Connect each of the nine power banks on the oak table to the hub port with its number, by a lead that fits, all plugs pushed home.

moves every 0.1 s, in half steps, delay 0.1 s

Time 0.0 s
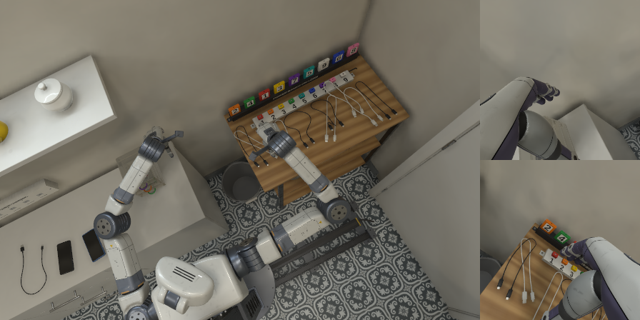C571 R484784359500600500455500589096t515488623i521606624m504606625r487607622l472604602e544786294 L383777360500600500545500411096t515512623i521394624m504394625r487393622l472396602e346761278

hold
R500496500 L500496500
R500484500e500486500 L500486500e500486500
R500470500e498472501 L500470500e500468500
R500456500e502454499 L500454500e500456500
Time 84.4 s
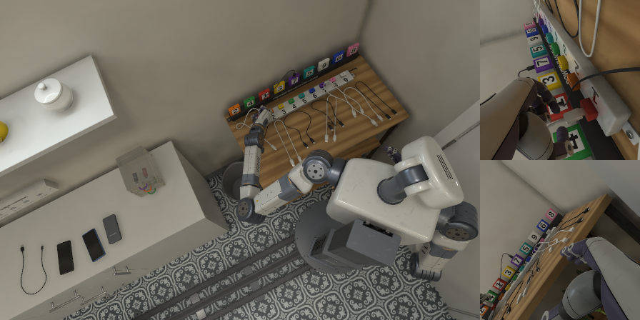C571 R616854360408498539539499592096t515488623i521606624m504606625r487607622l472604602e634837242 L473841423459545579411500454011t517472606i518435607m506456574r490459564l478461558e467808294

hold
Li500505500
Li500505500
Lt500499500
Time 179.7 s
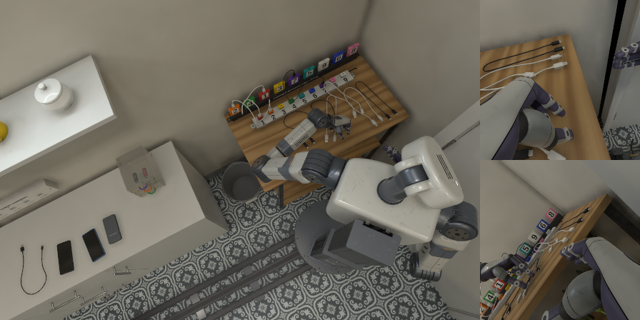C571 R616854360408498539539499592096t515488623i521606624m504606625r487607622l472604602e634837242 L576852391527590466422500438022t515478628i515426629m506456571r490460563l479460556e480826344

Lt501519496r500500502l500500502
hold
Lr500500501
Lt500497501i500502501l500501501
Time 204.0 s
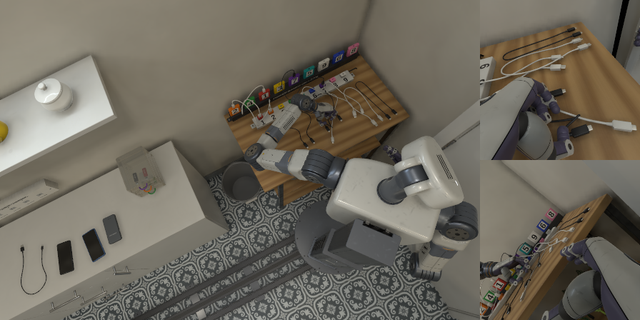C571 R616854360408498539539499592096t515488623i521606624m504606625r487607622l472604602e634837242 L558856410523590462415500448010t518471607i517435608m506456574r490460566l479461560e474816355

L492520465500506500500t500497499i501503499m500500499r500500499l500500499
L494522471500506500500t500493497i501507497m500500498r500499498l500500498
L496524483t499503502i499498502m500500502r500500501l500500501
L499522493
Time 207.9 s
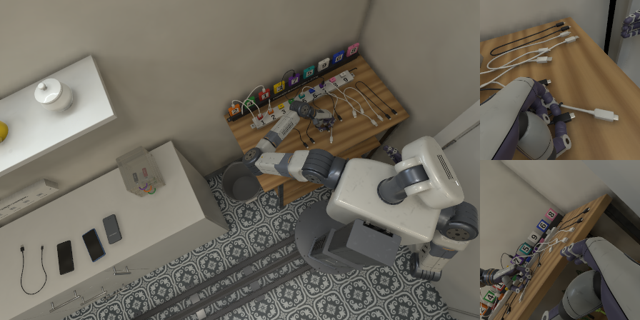C571 R617854360408498539539499592096t515488623i521606624m504606625r487607622l472604602e634837242 L557861404522590462413501451001t518464605i518440607m506456566r490460559l479460554e472816350

L517472486m500499498l500499498
L529472479t501496499i501505498m500499498r499499499
L543480473500496500500t501497499i501504498m500499499r499498499l500499499
L553488473500490500500m500500501r499498500l500499500
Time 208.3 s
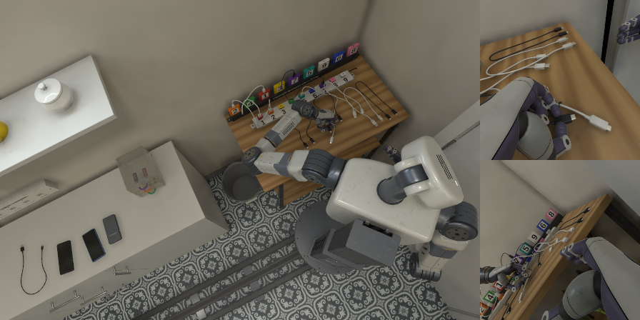C571 R616854360408498539539499592096t515488623i521606624m504606625r487607622l472604602e634837242 L559856401521590462413500451002t517465606i518441608m506456563r490459557l479459552e471815350

L559498478500484500500
L563504485500480500500r500500501
L562508491500476500500
L563510492500474500500e548546479
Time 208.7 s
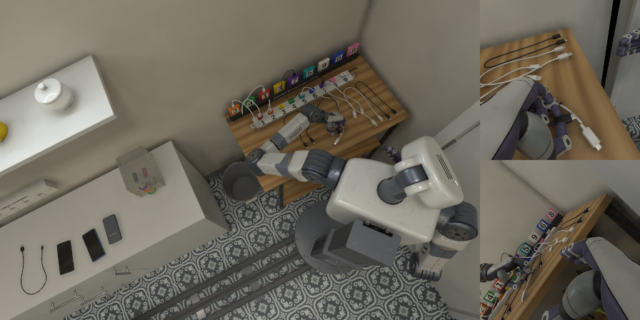C571 R616854360408498539539498592096t515488623i521606624m504606625r487607622l472604602e634837242 L570855397525590464418500443002t518466606i519442608m506456564r490457557l478458552e475820349

L563512492502474499500
L558514492502476499500
L539520494500484500500
L522522498
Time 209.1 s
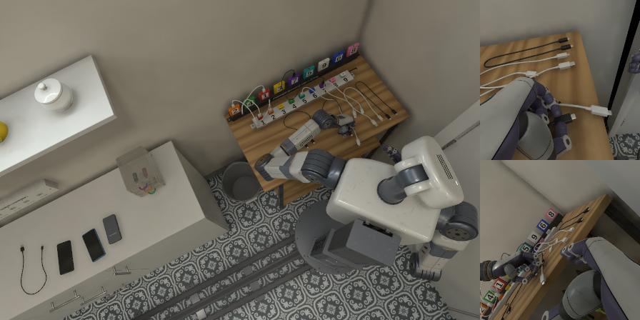C571 R616854360408498539539499592096t515488623i521606624m504606625r487607622l472604602e634837242 L583857395531590469429500430002t518466606i519442608m506456564r490458557l478458552e485828345

L507516502500498500500
hold
L499504498t500495498l501501501
Li501505498
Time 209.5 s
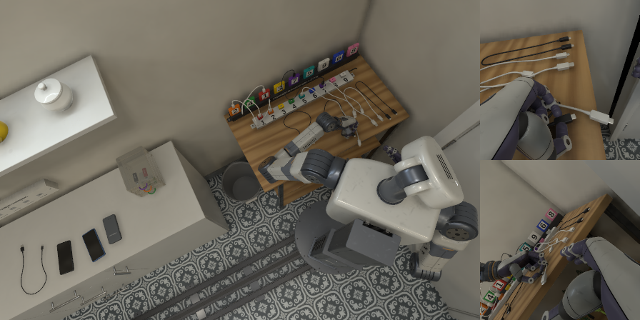C571 R616854360408498539539498592096t515488623i521606624m504606625r487607622l472604602e634836242 L586860395532590470431500428002t518466606i519442608m506456564r490458557l478458552e488830344

Lt500494497i501506497m500499499r500499499l500500499
hold
Lt500493497
Lt500492497i501507497m500500499r500500499
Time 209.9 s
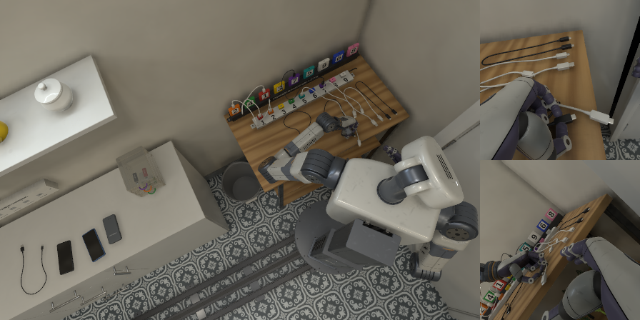C571 R616854360408498539539498592096t515488623i521606624m504606625r487607622l472604602e634837242 L586860395532590470431501427003t518466606i519442608m506455564r490457557l478459551e488830344

L496492495t500491496i501507496
L490472488498504501500
L474462472500512500500i501508496
L451464455500522500500t501494497i501506497
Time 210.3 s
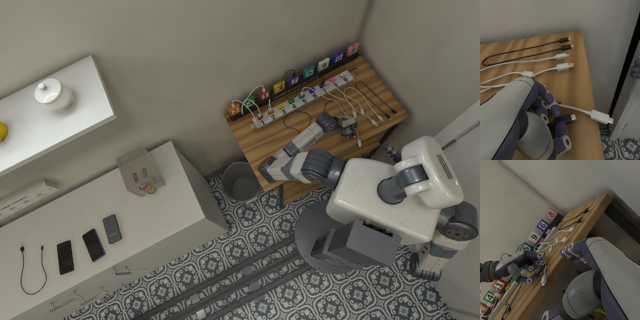C571 R616854360408498539539499592096t515488623i521606624m504606625r487607622l472604602e634837242 L585858394532590470431500428002t517466606i518442608m506455563r490457556l478459551e486830344

L429478439500530500500t501495498i501505498
L420488434500534500500t501494497i501506497e413432478
L414494433498536501500t500493497e414424474
L411496436498536501500i501507496e419416473
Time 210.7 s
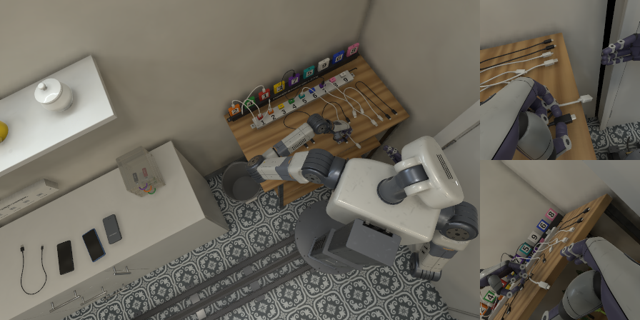C571 R616854360408498539539498592096t515488623i521606624m504606625r487607622l472604602e634837242 L573853383526590465419501441002t518466606i518442608m506455563r490457556l478459551e472819342

L408496441500534500500t501492496i502508496e425410468
L405500446499530498500e436414462
L401500452497530500500e448424455
L399502456498530501500e461438449
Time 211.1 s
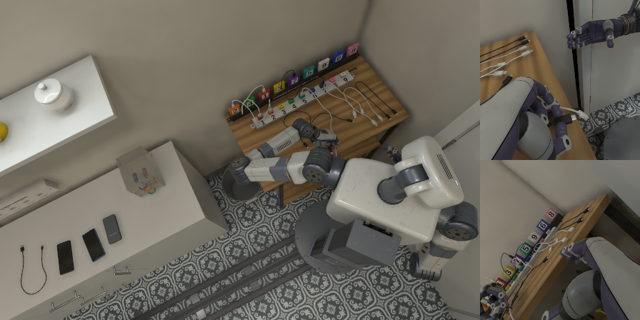C571 R616854360408498539539499592096t515488623i521606624m504606625r487607622l472604602e634837242 L554852371517590460408501461002t518466606i519442608m506455563r490457556l478459551e457802335

L401502457498528501500
L399504458498528501500e487476428
L402504462498526501500e505506418
L408504467500524500500e518526418
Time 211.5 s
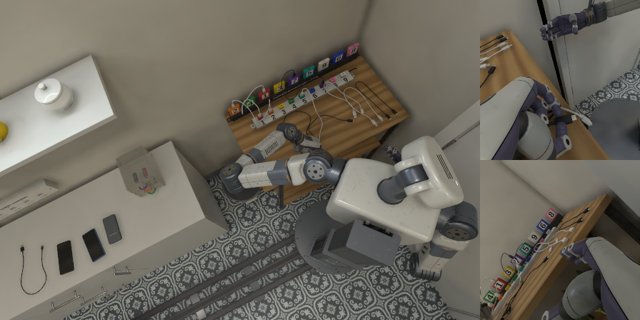C571 R616854360408498539539499592096t515488623i521606624m504606625r487607622l472604602e634837242 L534852363509590457402500479002t518466606i519442608m506455563r490457556l478459551e451793323

L416504470500522500500e526532427
L422504474498518501500e529532440
L425506478500516503500e525524454
L430506480500516503500e522524464
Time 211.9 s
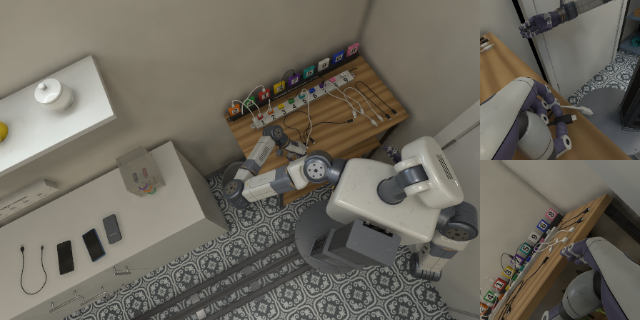C571 R616854360408498539539498592096t515488623i521606624m504606625r487607622l472604602e634837242 L517853357504590457400501494002t518466606i519442608m506455563r490457556l478459551e455797308

L435506481498514501500e518518472
L439504482498514501500e508504481
L456504487498510501500t501493497i500507496
L478502495t501495498i500504498
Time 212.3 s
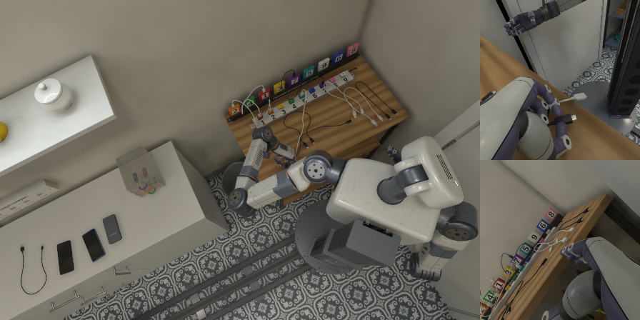C571 R616854360408498539539499592096t515488623i521606624m504606625r487607622l472604602e634837242 L504853353499590457400501503002t518466606i519442608m506455563r490457556l478459551e459800301

Lt501496498m500500501
L500500500r500500501l501500501
Lt500496498m500501502
hold
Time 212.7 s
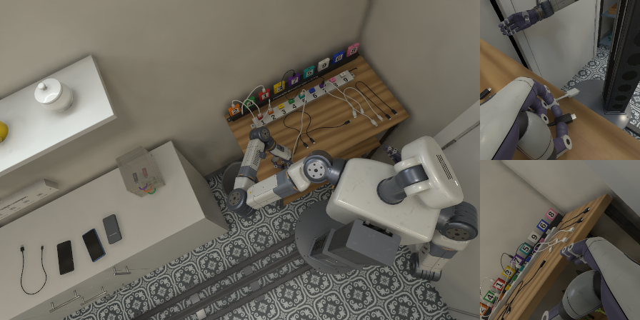C571 R616854360408498539539499592096t515488623i521606624m504606625r487607622l472604602e634837242 L501854352498590456400500505002t518466607i519442608m506455563r490457556l478459551e458799301

hold
hold
hold
L482500500500496500500
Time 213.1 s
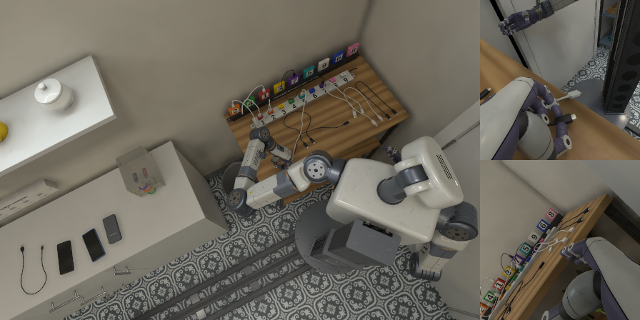C571 R616854360408498539539499592096t515488623i521606624m504606625r487607622l472604602e634837242 L501854352498590456400500505002t518466606i519442608m506456565r490457557l479459552e458799301

L462500498500492500500
L449500498500488500500
L446500497500488500500
L449500498500488500500
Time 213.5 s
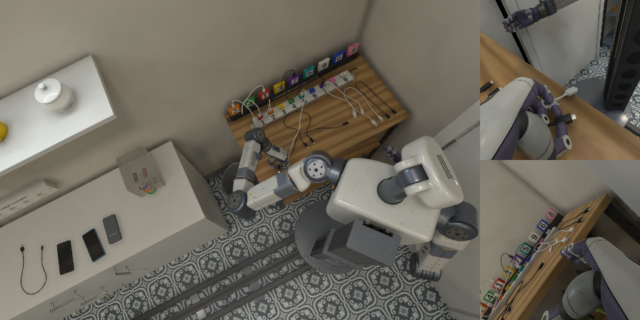C571 R616854360408498539539499592096t515488623i521606624m504606625r487607622l472604602e634837242 L495854352500590456400500501002t518466606i519442608m506456565r490457557l479459552e458798299

L455502495498490501500
L462502495498492501500
L467502494500494500500
L469500494501494502500
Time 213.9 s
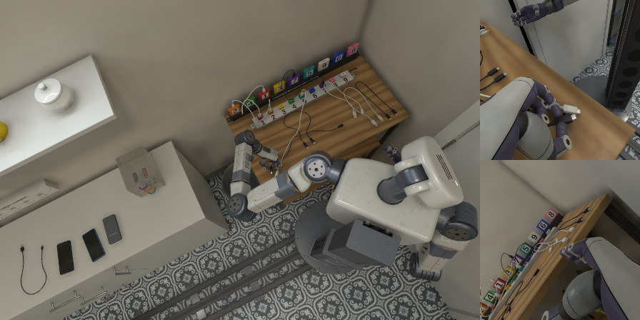C571 R616854360408498539539499592096t515488623i521606624m504606625r487607622l472604602e634837242 L486854351503590456400500494002t518466606i519442608m506456565r490457557l479459552e459797296

L471500493501494502500
L472500494500492500500
L472502494500492500500
L472502494500494500500
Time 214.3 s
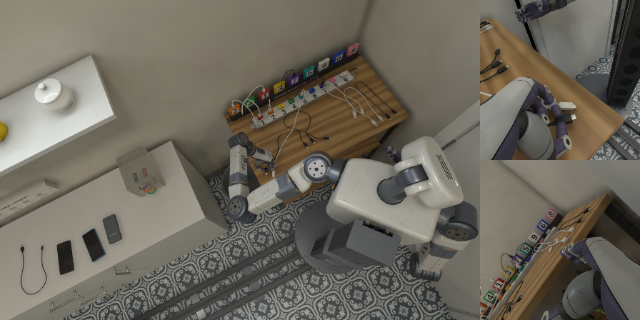C571 R616854360408498539539499592096t515488623i521606624m504606625r487607622l472604602e634837242 L480854350505590457401500489002t518466606i519442608m506456565r490457557l479459552e459796294

L472502494500494500500
L482500497
L493500498
hold
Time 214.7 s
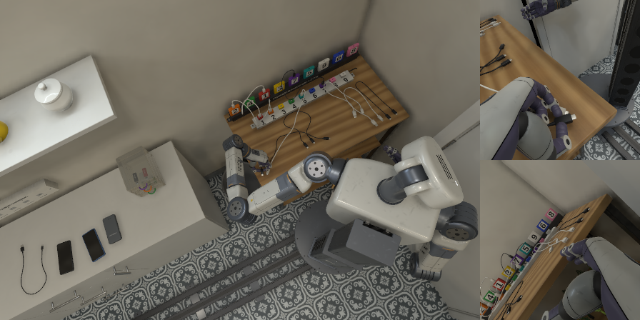C571 R616854360408498539539499592096t515488623i521606624m504606625r487607622l472604602e634837242 L475854349507590457401500485002t518466606i519442608m506456565r490457557l479459552e459795292

hold
hold
hold
L497502490500498500500
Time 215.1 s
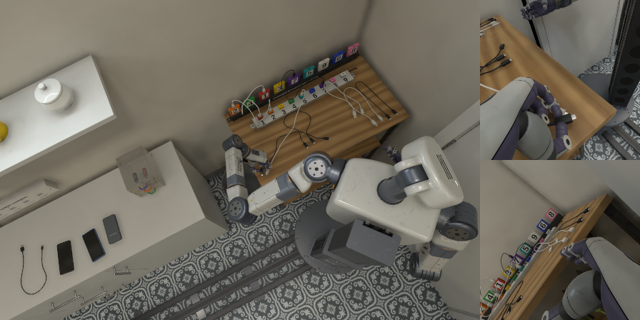C571 R616854360408498539539499592096t515488623i521606624m504606625r487607622l472604602e634837242 L475854349507590457401500485002t518466606i519442608m506456565r490457557l479459552e459795292

L494502479500496500500
L493502472500494500500
L493502472500494500500
L491502474500494500500
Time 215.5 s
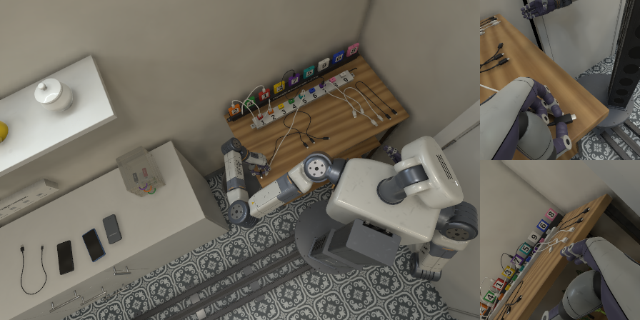C571 R616854360408498539539498592096t515488623i521606624m504606625r487607622l472604602e634837242 L474855345508590457402500482002t518466606i519442608m506456565r490457557l479459552e461795289

L490502472500494500500
L490502472500494500500
L493502472500494500500e520506474
L493502472498494501500e524514475
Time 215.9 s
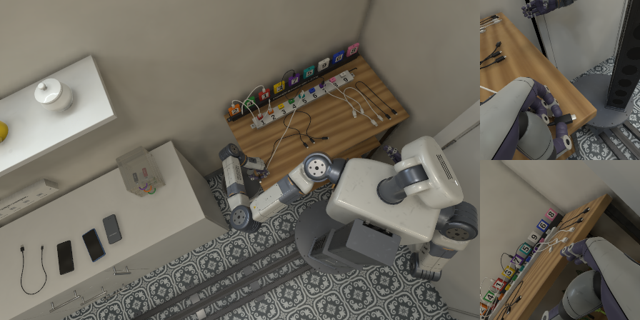C571 R616854360408498539539499592096t515488623i521606624m504606625r487607622l472604602e634837242 L472855340510590458402500478002t518466606i519442608m506456565r490457557l479459552e463794284

L493504472500494500500e525516477
L493504472500494500500e521506478
L490504472e515498477
L492502471498496501500
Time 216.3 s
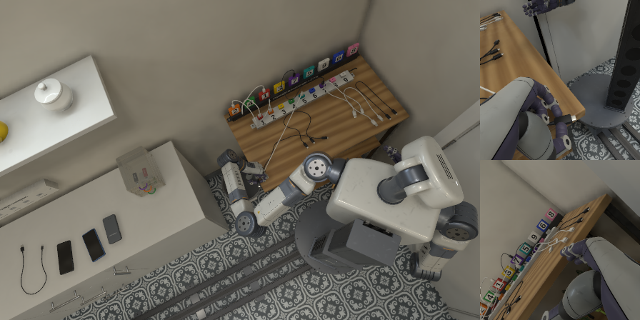C571 R616854360408498539539499592096t515488623i521606624m504606625r487607622l472604602e634837242 L471856335511590458404500474002t518466606i519442608m506456565r490457557l479459552e468796279

L493502475500494500500
L496500483
hold
hold
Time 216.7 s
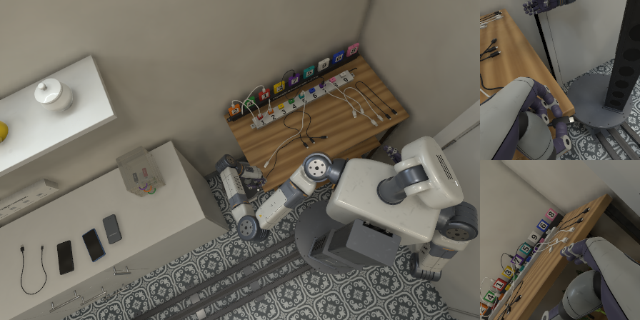C571 R616854360408498539539498592096t515488623i521606624m504606625r487607622l472604602e634837242 L470856330513590458404500471002t518466606i519442609m506456565r490457557l479459552e470795275

hold
hold
L501500502
L513502510500492500500
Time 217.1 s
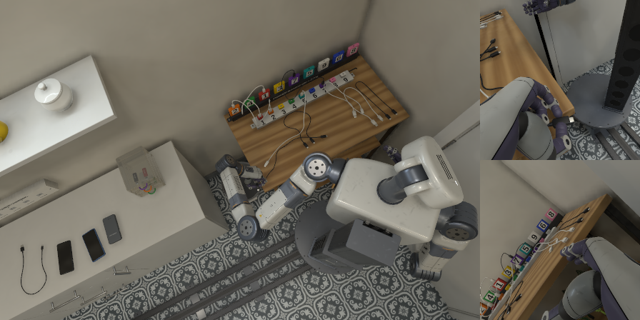C571 R616854360408498539539499592096t515488623i521606624m504606625r487607622l472604602e634837242 L470856330513590458404500471002t518466606i519442608m506456565r490457557l479459552e470795275

L529502520500484500500
L540502527500476500500
L541504528500476500500
L535508523500480500500
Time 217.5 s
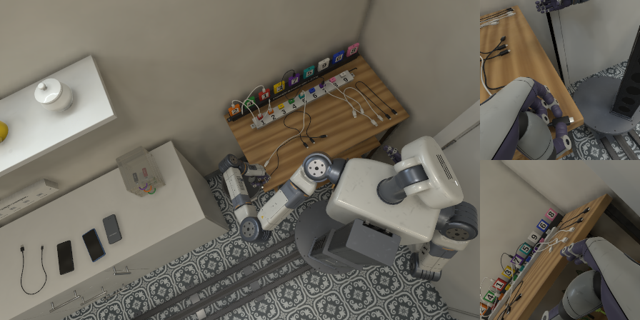C571 R616854360408498539539499592096t515488623i521606624m504606625r487607622l472604602e634837242 L476856334517590460408500460002t518466606i519442608m506456565r490457557l479459552e472797275

L527514517500484500500
L514518511
L505520503
L500514500
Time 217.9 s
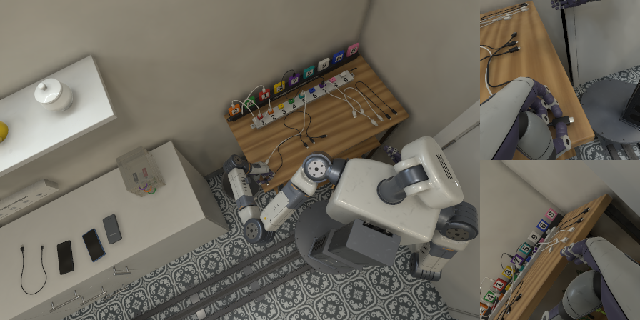C571 R616854360408498539539499592096t515488623i521606624m504606625r487607622l472604602e634837242 L481859338521590461412500452002t518466606i519442608m506456565r490457557l479459552e475800274

hold
Lt501495498i500505497
Lm500499499
Lt501494498i501506497r500500499
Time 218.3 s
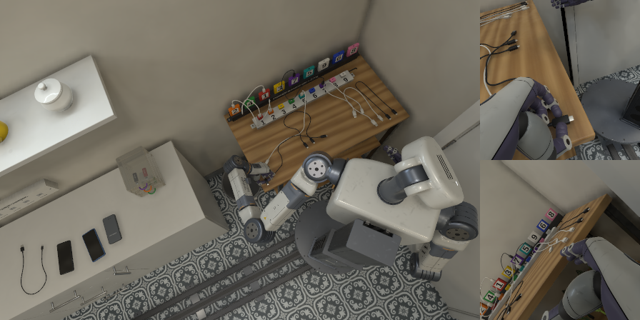C571 R616854360408498539539498592096t515488623i521606624m504606625r487607622l472604602e634837242 L481860338521590462412500452002t518466606i518442608m506456565r490457557l479459552e475801274

Lt500496499i501504498
Lt500499500i500501500m500501500r500500499
Lt500502500i500498500m500501501r500500501
Lt499504500i499496500
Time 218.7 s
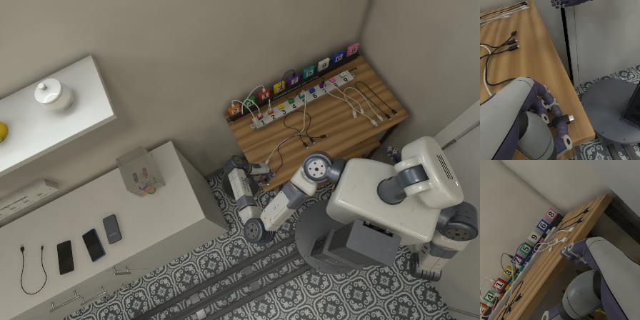C571 R616854360408498539539499592096t515488623i521606624m504606625r487607622l472604602e634837242 L481860338521590462412500452002t519466606i518442608m506455564r490457557l479459552e475801274

Lt499506502i499494500
Lt499504500i499495500
Lt500501500m500501505r500500502l500500502
Lt500500499m500500506r500502506l500500503
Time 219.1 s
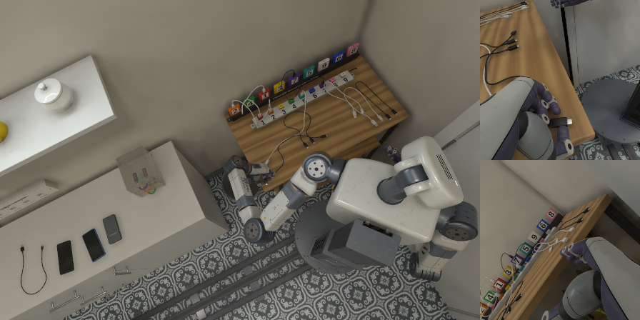C571 R616854360408498539539499592096t515488623i521606624m504606625r487607622l472604602e634837242 L481860338521590462412500452010t518471607i518437608m506456565r490457558l479459552e475801274

L500502500m500500506l500501504
L498506504m500500505r500500503l501502505
L498510507r500500502
Lm500500502r500500502
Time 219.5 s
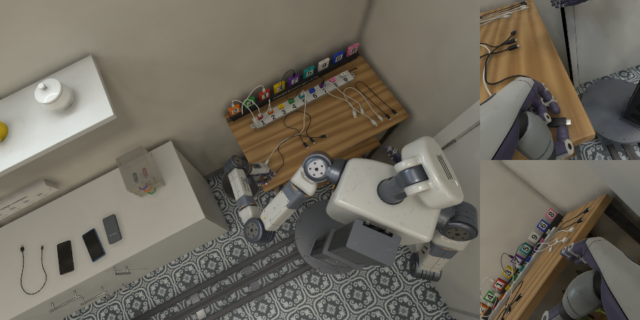C571 R616854360408498539539498592096t515488623i521606624m504606625r487607622l472604602e634837242 L480861338521590462412500452010t518471606i518436608m506457572r490459563l479460557e475801274

L498508504500498500500t499500500l500500501
Lr500501501l500500501
Lr500501501
Lt498500501
L498506504500504500500i499498501
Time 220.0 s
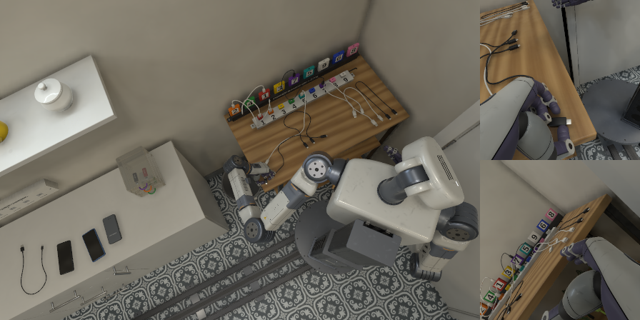C571 R617854360408498539539498592096t515488623i521606624m504606625r487607622l472604602e634837242 L480861338521590462412500452009t519471606i518436607m506457573r490460565l479461559e475802275

L497504505500510500500t497500501
L497502505500514500500
L498500507498514501500i499498501
L499502506498514501500
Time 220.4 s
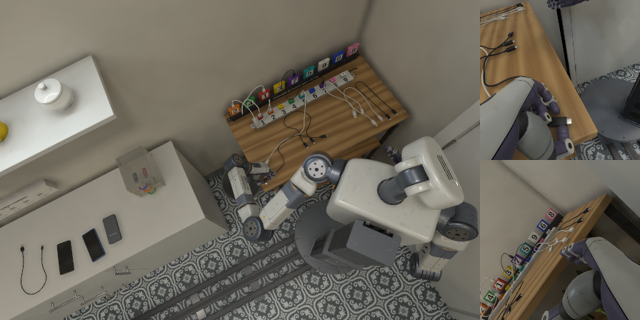C571 R617854360408498539539498592096t515488623i521606624m504606625r487607622l472604602e634837242 L480861338519590461410500457009t518470606i518435607m506457574r490460566l479461559e474801276

L498504504500514500500t498501500
L498506504500514500500
L498508504500514500500
L498508504500510500500
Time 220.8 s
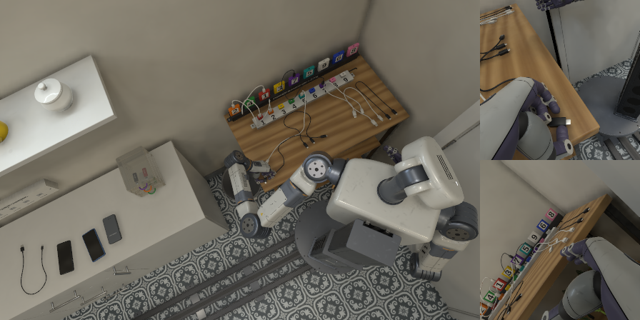C571 R616854360408498539539498592096t515488623i521606624m504606625r487607622l472604602e634837242 L480861339515590459407500464010t517470606i517435608m506457574r490460566l479461559e471801279

Lt498501501i499500501
hold
hold
L498494501
L498482501500502500500i500499502
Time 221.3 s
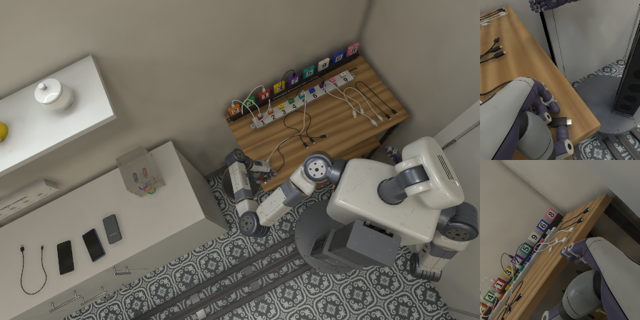C571 R617854360408498539539498592096t515488623i521606624m504606625r487607622l472604602e634837242 L480861339513590459405500469010t518471606i518435607m506457574r490460566l479461559e470801280

L498484504499506498500t500500501i500500501
L498498510499510498500t501500500i500501500
L499514508500508500500t502500500i500501499m500500501
L499522506
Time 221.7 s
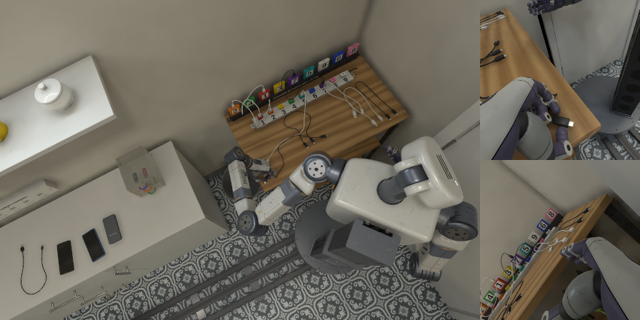C571 R616854360408498539539498592096t515488623i521606624m504606625r487607622l472604602e634837242 L479859340512590458404500473011t516471607i517435609m506457574r490460566l479461559e469800281

L498516501
L499508498
Lt500499500
hold
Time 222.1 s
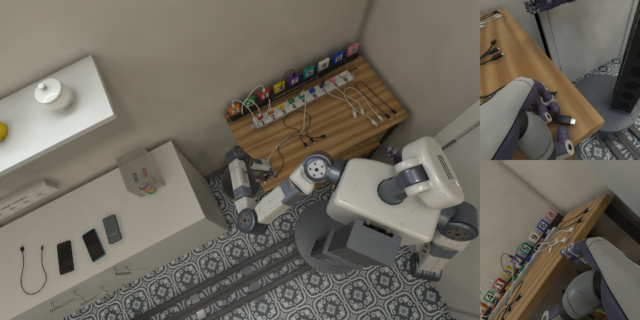C571 R617854360408498539539498592096t515488623i521606624m504606625r487607622l472604602e634837242 L479861341511590458403500474010t518471606i518435608m506457574r490460566l479461559e468801283

hold
Lt499495500i500505500
hold
hold
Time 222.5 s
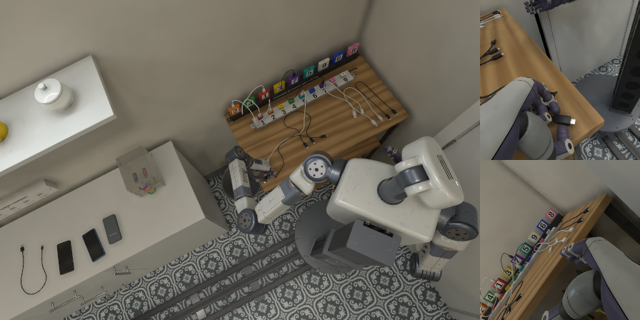C571 R617854360408498539539499592096t515488623i521606624m504606625r487607622l472604602e634837242 L479861341511590458403500474008t518469606i518436607m506457574r490460566l479461559e468801283

Li500499500
Lt500500499i501502499m500500499
Lt500497498i501505498m500500497r500500498l500500498
Lt500495497i501508497r500500497
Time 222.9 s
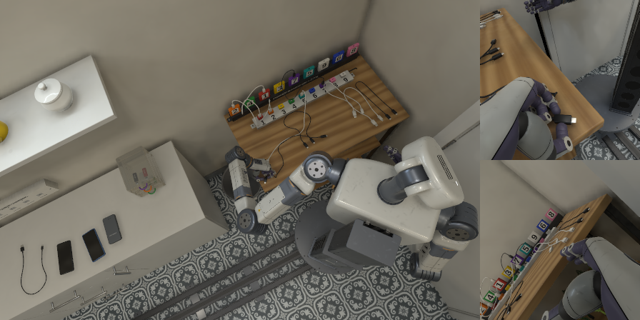C571 R616854360408498539539498592096t515488623i521606624m504606625r487607622l472604602e634837242 L479861341511590458403500474005t518467605i518437607m506457574r490460566l479461559e468801283

Lm500500497l501500497
Lt500495498i501507498m500500497r500500497
Lt500495499m500500497r500500497l501499498
L500492500m500500497l500500498
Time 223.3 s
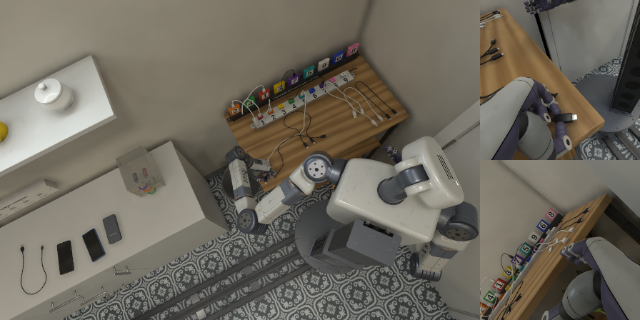C571 R617854360408498539539499592096t515488623i521606624m504606625r487607622l472604602e634837242 L480861341512590458403500474002t518466605i518440606m506457570r490460562l479461556e469801283

L504468502t500495498i501507498m500500497r500500497l500500498
L531456513501500502500t501494497m500500497l500500498
L572460531507500502500t501496499i501505499m500500497r500499497l500499498
L608470546513502503500t500498499i500503499m500500497l500499498
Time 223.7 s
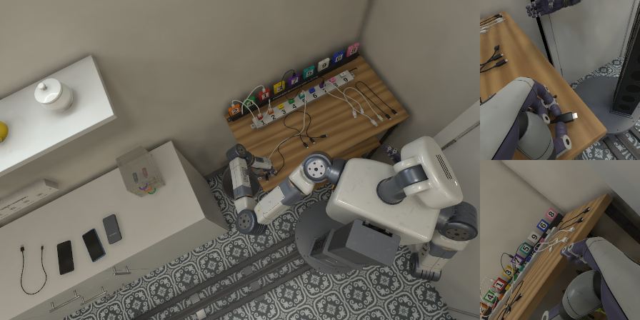C571 R616854360408498539539498592096t515488623i521606624m504606625r487607622l472604602e634837242 L481856342511590458403500474001t518465605i519442607m506457567r491460559l479460554e468800282

L624474554514504501500m500499498
L625476555514504501500t500497499i500504498r499498499l500499499
L624478557516506500500t500495499
L622478558518506500500t500495498i501505498
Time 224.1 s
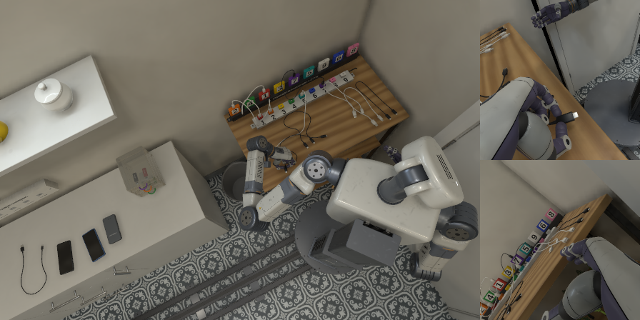C571 R616854360408498539539499592096t515488623i521606624m504606625r487607622l472604602e634837242 L507850353508594467403500477002t518466606i518442608m506456564r490458557l479459552e470806286

L620480562521508501500t500494497i501506497r500499499
L618480569524506501500t500493497i501507497m500499499l500500499e511556584
L613482575527504501500i501507496e519558593
L607484580531502500500e526554598
